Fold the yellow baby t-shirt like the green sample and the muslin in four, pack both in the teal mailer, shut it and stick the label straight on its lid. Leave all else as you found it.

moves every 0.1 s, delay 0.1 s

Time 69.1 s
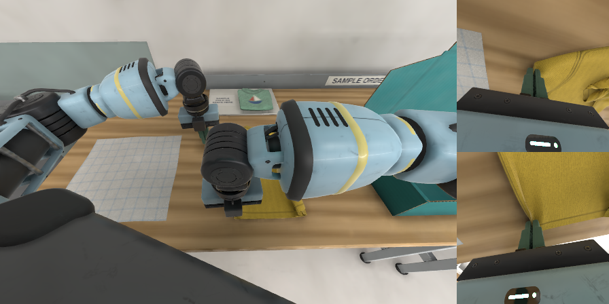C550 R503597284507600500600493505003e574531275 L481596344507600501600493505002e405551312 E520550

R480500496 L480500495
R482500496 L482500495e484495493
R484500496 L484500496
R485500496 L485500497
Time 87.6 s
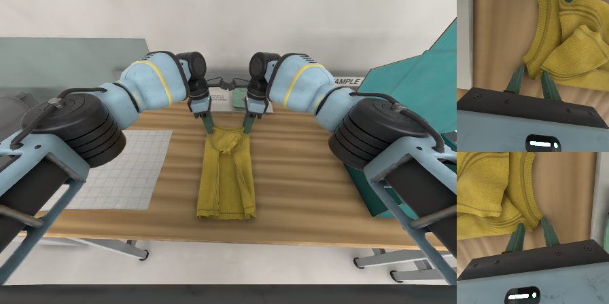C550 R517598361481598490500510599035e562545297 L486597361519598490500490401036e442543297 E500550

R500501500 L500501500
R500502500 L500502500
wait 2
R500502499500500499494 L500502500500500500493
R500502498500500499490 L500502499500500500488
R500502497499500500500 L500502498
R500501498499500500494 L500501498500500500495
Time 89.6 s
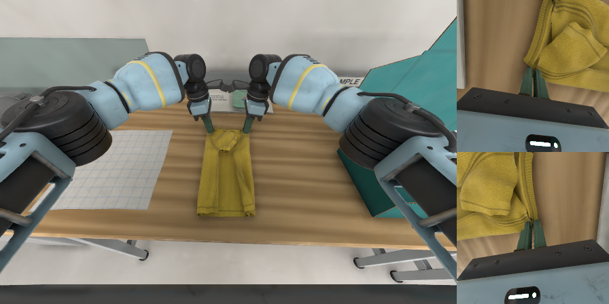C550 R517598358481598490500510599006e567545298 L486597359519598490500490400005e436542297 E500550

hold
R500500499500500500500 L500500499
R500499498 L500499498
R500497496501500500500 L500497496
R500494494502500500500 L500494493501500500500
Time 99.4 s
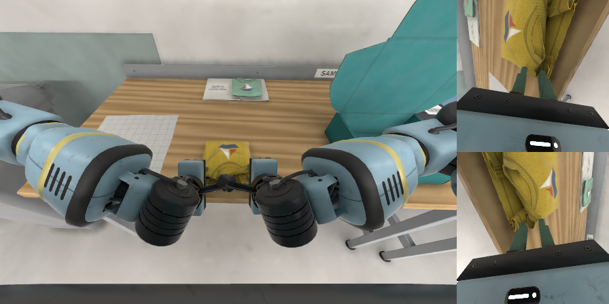C550 R517592309491568573500427568024e595542292 L486592309509569572500573431024e410533292 E500550

R500499488495500500500 L500498488496500500500
R500499487494500500504 L500498487494500500504
R500498486492500500500 L499498486491500500500
R501496486489500500500 L499497486489500500500
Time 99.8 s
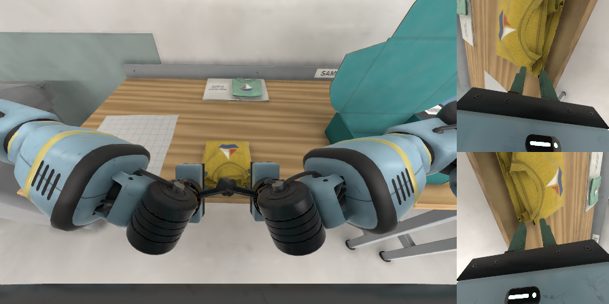C550 R517592303491575566500434575028e594542292 L486592304509575566500566425028e409532292 E500550

R503493487487500500500 L498493487488500500500
R503491490487500500500 L497490489488500500500
R503490495491500500500 L497489494490500500500
R504488500494500500500 L497488499493500500500
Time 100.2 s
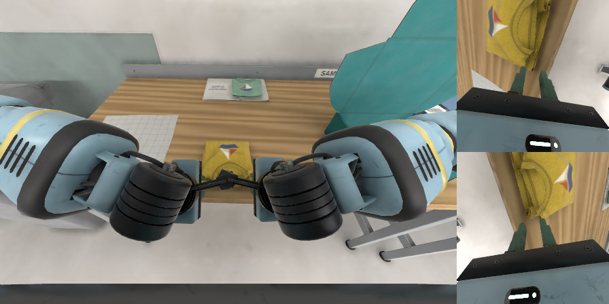C550 R518588299491585552500447585028e598539291 L485588299509585552500553415028e405529290 E500550

R507482504493500500500e513486494 L494482504493499500500
R511475506490500500500e516482491 L490475507491499500500
R515472509488500499500e520481489 L485471510488500499500e478485484
R518472512486500499500e520485487 L482471512486500499500e477487483
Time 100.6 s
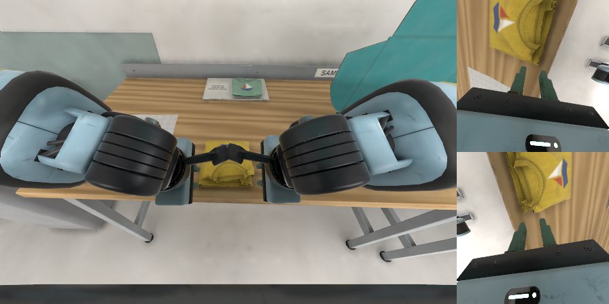C550 R523578301491591540500460592028e604531287 L480578301508591540500540408028e398523285 E500550

R521476514487500500500 L480475515487500499500e479490484
R523482515488500501500 L479482516488500499500e482498487
R525484518489501500500 L477483518489500499500
R527485521489501500500 L474485521489500500500
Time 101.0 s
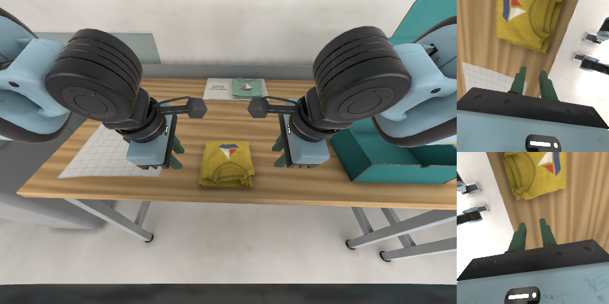C550 R532569308491597522500478597028e612529282 L471569308510597522501522402028e389521278 E500550

R528488523489500500500 L471488524490500500500
R530490525489500500500 L470490525490500499500
R529493524490500500500 L471493524491500499500
R526496522492500500500 L474495522492500500500
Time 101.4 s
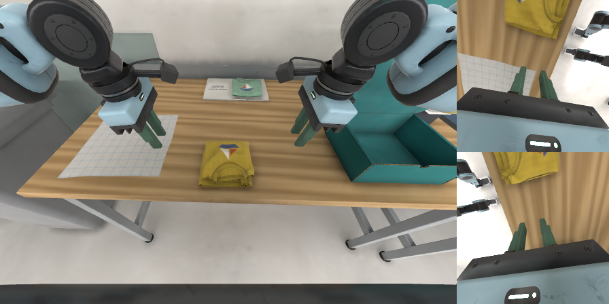C550 R545564318490599506500494600028e616530279 L458564318511599506500506400028e386523276 E500550

R519498516494500500500 L481498517494500500500e499499499
R512500510497500500500 L488500510497500500500
R505500504499500500500 L494500504
L498500501
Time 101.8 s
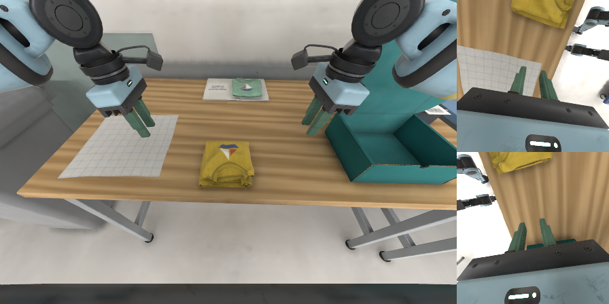C550 R551564323489599500500500600028e617530279 L452564323511599500500500400028e385523276 E500550

R500500500
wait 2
B500502500
B501505500
B502509500
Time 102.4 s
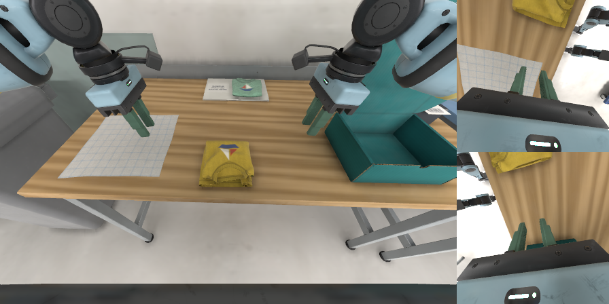C550 R551564323489599500500500600028e616530279 L452564323511599500500500400028e385523276 E500550

B503513500
B503516500
B504519500
B505522501
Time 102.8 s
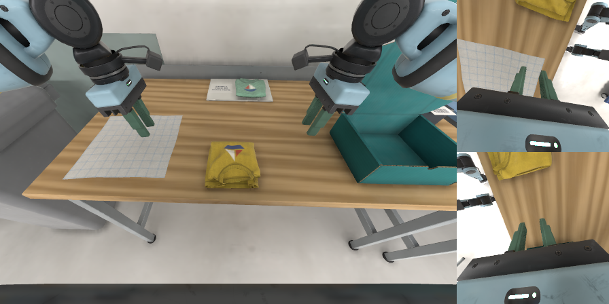C550 R551564323490599500500500600028e615530279 L452564323511599500500500400028e384523276 E500550

B505526501
B506528500
B506531500
B507533501
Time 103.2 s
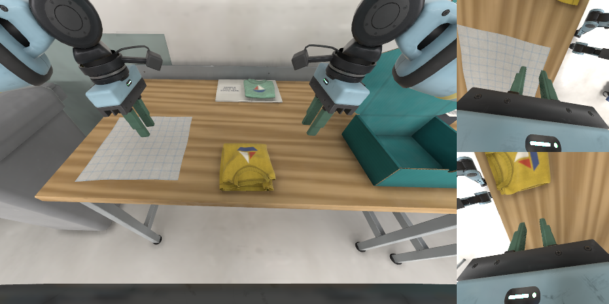C550 R551564323490599500500500600028e615530280 L452564323511599500500500400028e384523276 E500550

B507534501
B508536500
B508537500
B508538501
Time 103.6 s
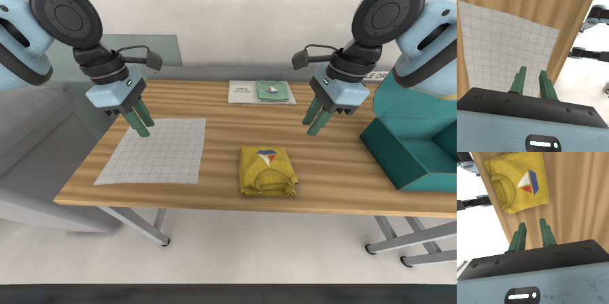C550 R551564323490599500500500600028e614530280 L452564323511599500500500400028e383523276 E500550

B508539501
B508539500
B508539500
B508538501
